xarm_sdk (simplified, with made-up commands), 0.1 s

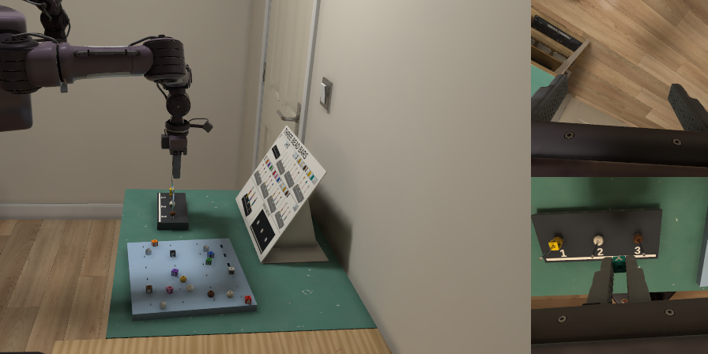R 521 -113 155, 0 0 -100, -42 -91 1, 13. L 351 375 319, 0 0 -100, 0 100 0, 110. Base. Camera -267 -1477 764, 59 72 -36, 79 -61 8
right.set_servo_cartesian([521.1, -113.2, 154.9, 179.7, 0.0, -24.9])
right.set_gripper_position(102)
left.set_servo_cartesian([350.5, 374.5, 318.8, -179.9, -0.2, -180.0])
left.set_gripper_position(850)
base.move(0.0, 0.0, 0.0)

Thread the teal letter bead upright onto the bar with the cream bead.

right.set_servo_cartesian([528.8, -84.3, 153.0, 180.0, -0.3, -25.3])
right.set_gripper_position(2)
left.set_servo_cartesian([350.6, 374.5, 319.4, -179.9, -0.1, -180.0])
base.move(-0.1, -0.2, 0.0)
